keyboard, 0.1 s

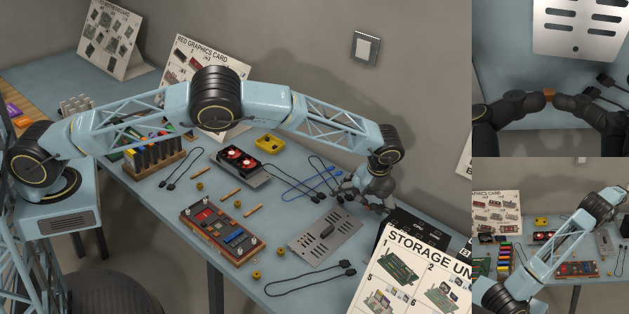R 405 948 999, 7 97 22, -73 -10 68, 6, tips 0 -17 158, 30 105 171, 0 12 161, -30 106 171. Base. Camera 983, 0 61 79, 100 0 0

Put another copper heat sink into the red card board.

> a2 r4 j1 x6
